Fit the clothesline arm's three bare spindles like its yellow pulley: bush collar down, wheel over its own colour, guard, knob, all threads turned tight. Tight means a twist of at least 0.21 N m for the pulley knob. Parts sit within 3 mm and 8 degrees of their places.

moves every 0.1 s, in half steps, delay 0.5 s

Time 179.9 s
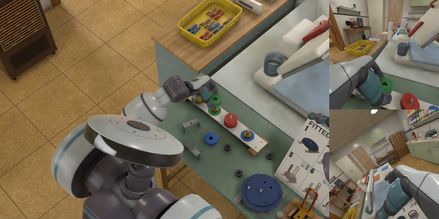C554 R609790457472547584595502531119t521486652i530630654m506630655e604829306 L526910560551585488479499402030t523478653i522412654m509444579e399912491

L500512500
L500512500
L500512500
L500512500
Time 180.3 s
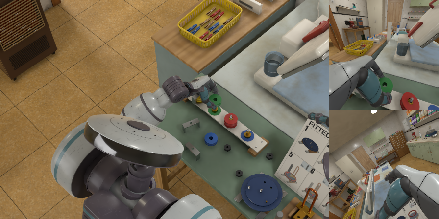C554 R609790457472547584595502531119t521486652i530630654m506630655e604829306 L525911559552585487478498402030t523478653i522412654m509444579e398912491

L500510500
L500510500
L500512500
L500512500
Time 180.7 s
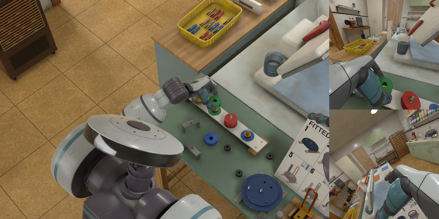C554 R609790457472547584595502531119t521486652i530630654m506630655e604829306 L526913559552585487478498402030t523478653i522412654m509444579e397913489

L500512500
L500510500
L500512500
L500512500
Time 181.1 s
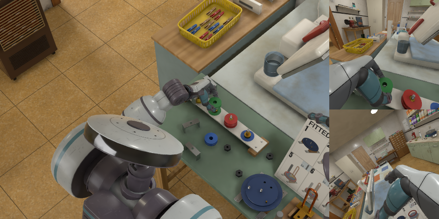C554 R609790456472547584595502531119t521486652i530630654m506630655e604829306 L526916559552585487478498402030t523478653i522412654m509444579e397913488

L500512500
L500510500
L500512500
L500512500
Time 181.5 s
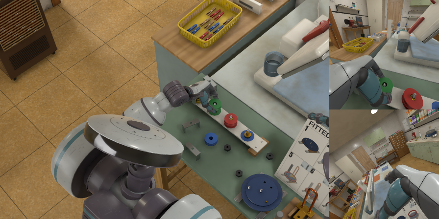C554 R609790457472547584595502531119t521486652i530630654m506630655e604829306 L526918559552585487478498402030t523478653i522412654m509444579e397914487

L500510500
L500508500
L499506498
hold
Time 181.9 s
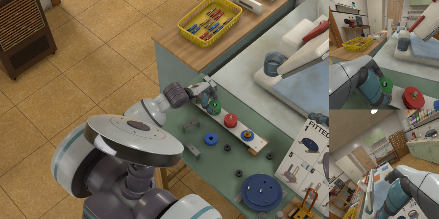C554 R609790457472547584595502531119t521486652i530630654m506630655e604829306 L526921559551585487478498402030t523478653i522412654m509444579e396914486

hold
Lt500483497i502516497
L500502500t500492499i501508499
L500500500t500501500i500500501
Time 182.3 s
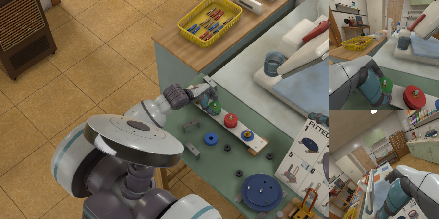C554 R609790456472547584595502531119t521486652i530630654m506630655e604829306 L526923559552585487478498402030t523478653i522412654m509444579e396914486

L500500500498496501500i500499500
L500502500498494501500
L502502499500494500500t500501500i500500499
L500500500500496500500i500499500
L500498500500496500500t500505500i499494500m500500501
L500498500500494500500t499508500i499487500m500501506
Lt499510500i500486500m500502509
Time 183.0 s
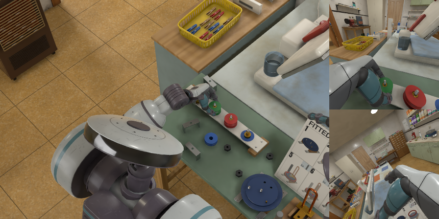C554 R609790457472547584595502531119t521486652i530630654m506630655e604829306 L525923559552585487480498402033t523480653i522410655m509444579e397915485

L500496500t499508500i500489500m500502509
L496482500t499504500i500495500m500500507
L488464499500502500500t499500500m500500505
L481448489500504500500t499499500e480484522
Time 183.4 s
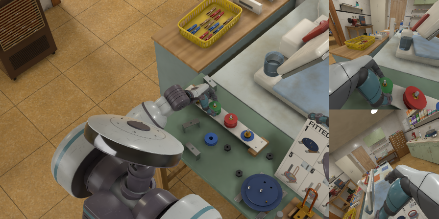C554 R609790456472547584595502531119t521486652i530630654m506630655e604829306 L526923559552585489483498401037t523482653i522407655m509444579e398916483

L475442473502508499500m500500502
L473456444502512499500
L471482418500514500500
L472510406500514500500
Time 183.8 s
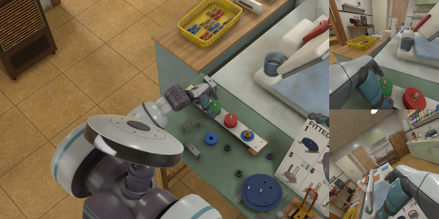C554 R609790457472547584595502531119t521486652i530630654m506630655e604829306 L525920559552585490485498401051t522491653i521394655m509446590e398915484

L477532411500514500500
L480546422499514498500
L484550438499512498500
L494548454500510500500
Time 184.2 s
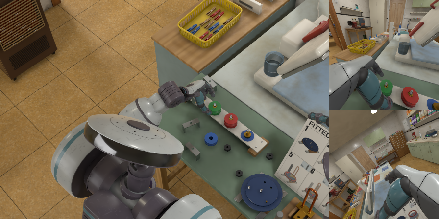C554 R609790457472547584595502531119t521486652i530630654m506630655e604829306 L520910550552585488478499402050t521490653i521394655m509446592e389913484

L506544468500506500500
L513534482
L512524492
L508512498
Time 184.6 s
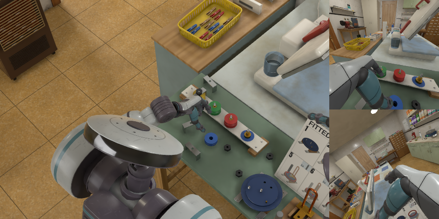C554 R609790456472547584595502531119t521486652i530630654m506630655e604829306 L515917532551584483469500405050t521490653i521394655m509446592e378914472

hold
hold
hold
hold
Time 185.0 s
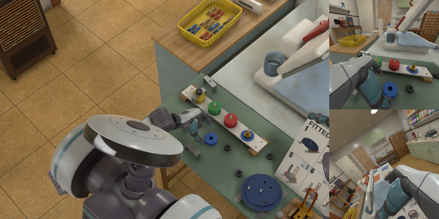C554 R609790456472547584595502530119t521486652i530630654m506630655e604829306 L516925526550584481465500406050t521490653i521394655m509446592e378916468

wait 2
L505510497500502500500t500496500i500503500
L512522494t500495500i500505500
L515526494t500495500e507506492
L515524494t500495500i500505500e507506492
L512518496t500496500i500505500e505506493
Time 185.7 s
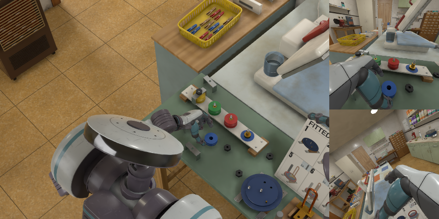C554 R609790456472547584595502531119t521486652i530630654m506630655e604829306 L517926526550584481465500406050t521490653i521394655m509446592e378916468

L509514495t500496500i500505500e505504493
L505508497t500496500i500505500e503502496
Lt500496500i500505500
Lt500496500i501505500
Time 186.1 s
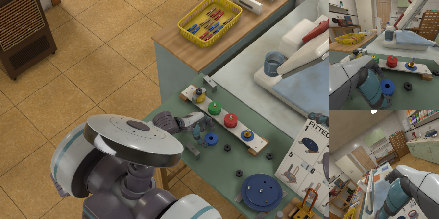C554 R609790456472547584595502530119t521486652i530630654m506630655e604829306 L519930525550584481465500407043t521486653i521398655m509446592e380917466

Lt499496500i500505500
Lt499496500i500505500
Lt499497500i500503500
Lt500490499i501509499m500500498
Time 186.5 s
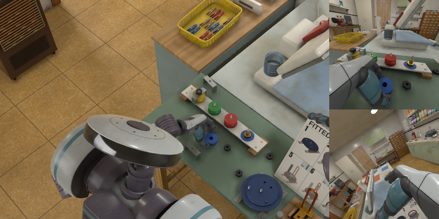C554 R609790456472547584595502531119t521486652i530630654m506630655e604829306 L521933524550584481465500407036t522482653i521404655m509446592e381917466

Lt500484498i502515497m500501496
Lt500482497i502517496
Lt500480497i502518497m500500496
Li502516497m500500496
Lm500500496
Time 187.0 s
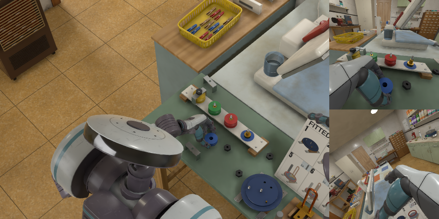C554 R609790456472547584595502531119t521486652i530630654m506630655e604829306 L521933524550584481465500407033t522480653i522408655m509446592e381917466

L501502502502500499500m500500496
hold
Lm500500496
L500500500
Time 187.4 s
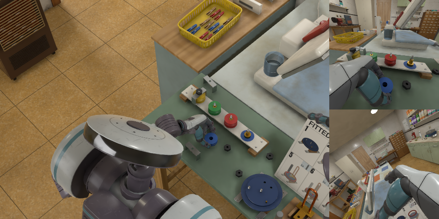C554 R609790456472547584595502531119t521486652i530630654m506630655e604829306 L521933524550584480465499407030t522479653i522411654m509446586e381917466

L501484502
L505466502m500499498
L523450502500502500500
L544444502500506500500
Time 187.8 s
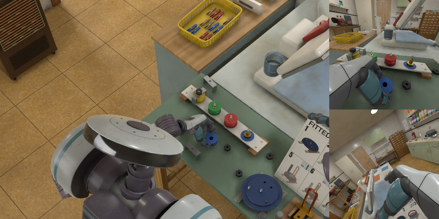C554 R609790456472547584595502531119t521486652i530630654m506630655e604829306 L521933524550584481464500407030t522479653i522411655m509446582e381917466

L563438504498508501500
L574436505498510501500
L582440503498510501500t502481497m500499499
L585452504498510501500
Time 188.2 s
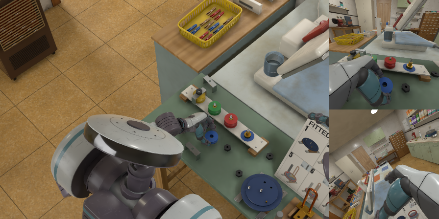C554 R609790457472547584595502531119t521486652i530630654m506630655e604829306 L523927525550584481464500407030t521478653i522411655m509445579e384917468

L582466503497510499500
L577480501499508498500
L564488503500506500500e560494525
L553494502500504500500e547492521
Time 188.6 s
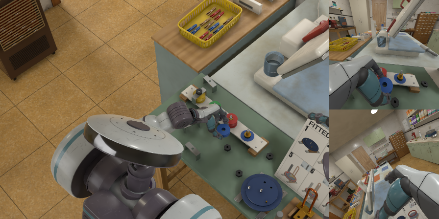C554 R609790457472547584595502530119t521486652i530630654m506630655e604829306 L538914525549584477458499409030t521478653i522411655m509445579e401918480

L533504503499502498500t503481497e526496507
L516512501499502498500
L504512500
hold
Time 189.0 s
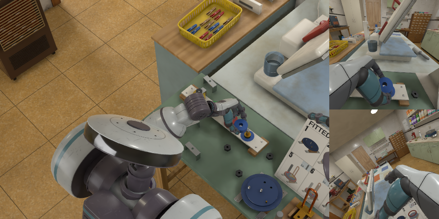C554 R609790456472547584595502530119t521486652i530630654m506630655e604829306 L556908526546584473452498412031t521478653i522411655m509444578e418917487

hold
hold
hold
hold
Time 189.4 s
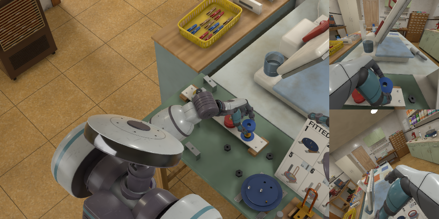C554 R609790457472547584595502531119t521486652i530630654m506630655e604829306 L559910526546584471451497413031t522478653i522411655m509444578e421916488

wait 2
L499502498
L499506498499498498500
L499510498
L500510500500500500500
L500510500
L498512501
L498512501
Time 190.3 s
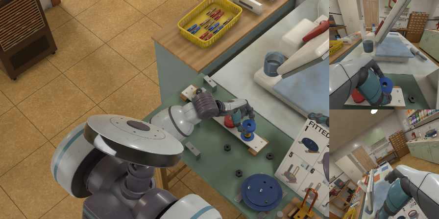C554 R609790457472547584595502531119t521486652i530630654m506630655e604829306 L559910526547584472451498413031t522478653i522411655m509444578e421917487

L500512500
L500512500
L500512500
L500512500
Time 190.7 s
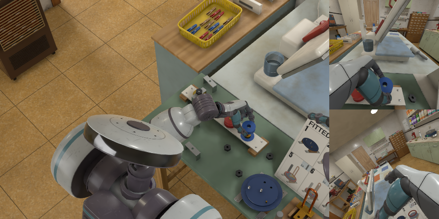C554 R609790456472547584595502531119t521486652i530630654m506630655e604829306 L559913525547583472452498413031t522478653i522411655m509444578e420917486

L500512500
L500512500
L500510500
L500510500
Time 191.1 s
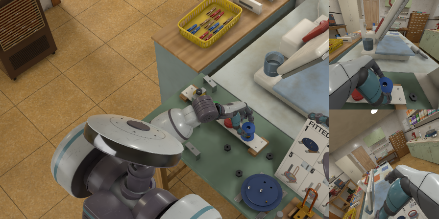C554 R609790456472547584595502531119t521486652i530630654m506630655e604829306 L559915526547583472452497413031t522478653i522411655m509444578e419917485

L500510500
L500512500
L500512500
L500512500
